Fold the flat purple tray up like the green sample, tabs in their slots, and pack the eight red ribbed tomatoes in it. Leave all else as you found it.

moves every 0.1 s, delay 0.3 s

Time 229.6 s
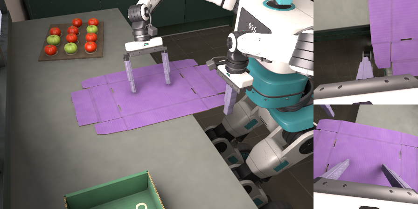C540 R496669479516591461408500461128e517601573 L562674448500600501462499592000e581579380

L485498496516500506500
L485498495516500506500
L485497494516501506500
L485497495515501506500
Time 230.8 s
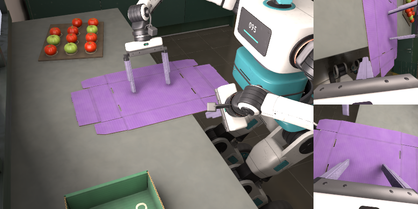C540 R496669479516591461408500461128e517601573 L544670442476572565474431568000e623613358

L495503509
L497490503
L496482502
L492479503501500500500
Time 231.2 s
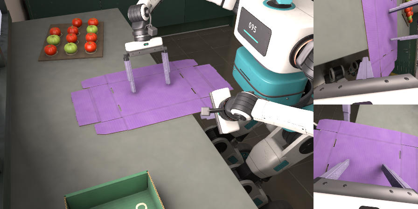C540 R496669479516591461408500461128e517601573 L541676448475571566475429566000e615611359

L484478504502500501500
L476478506503500502500
L472480507504499502500
L471485507504499502500
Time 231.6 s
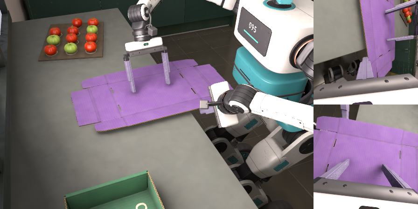C540 R496669479516591461408500462128e517601573 L540670449476571566475430567000e614610359

L471488507504499502500
L470490509
L470493510503498502500
L470496510503498502500
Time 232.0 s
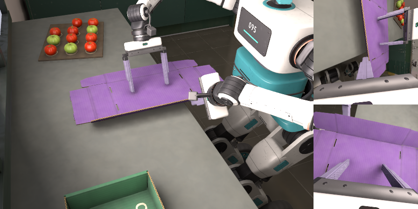C540 R495669480515591461407500463127e517601573 L531663452476568569477427564000e606607360

L470498511
L470500512
L470503512
L470505511
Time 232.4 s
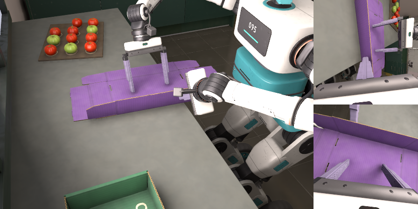C540 R495669480516591462407500462127e517601573 L521660455475565571477424561000e597605363

L471507509
L473507507
L477506502
L480503496
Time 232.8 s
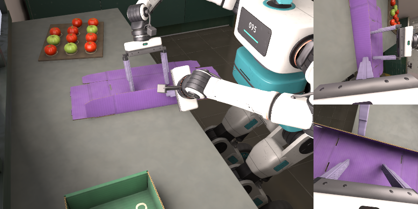C540 R495669480516591462408500462127e517601573 L509661461475565572478424561000e583605368

L482500486498497501500
L482498476495496501500
L477497464491495502500
L471498456487494502500e498482505
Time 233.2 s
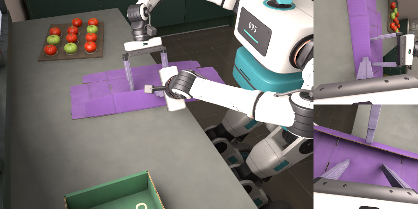C540 R495669480516591462407500462127e517601573 L502662461474565572477424561000e579607370

L467500456484493502500
L466503460483493502514
L464505465482494502500
L462507470482494502524
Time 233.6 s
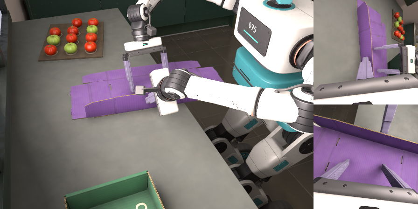C540 R495669480516591461407500462127e517601573 L492660447469572562475431568000e579602371

L460510475481495501500
L459511478481497500500
L464512483483498499500
L472510487487498499500
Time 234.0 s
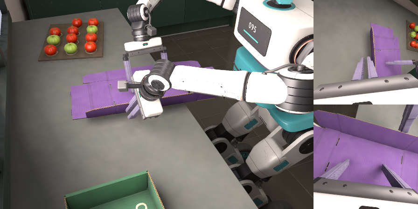C540 R495669479516591461408500462127e517601573 L477662432462584538470450581023e572596378

L484507493493499500500
L494503498
L498501499
hold
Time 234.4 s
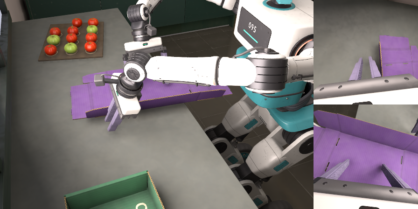C540 R495669479516591461408500462127e517601573 L462666424462591515466472590024e558595394

L498501500500500500525
L496500504
L494499510500500500540
L496498513500500500540
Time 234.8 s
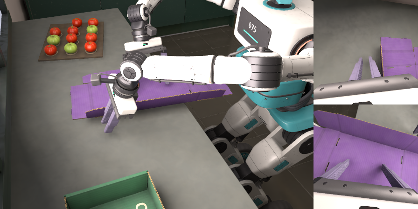C540 R495669479516591461408500462127e517601573 L461666423462591514466472590024e558595394

L500497515500500500540
L506497516500500500524
L512498517500500500514e504487501
L517498517
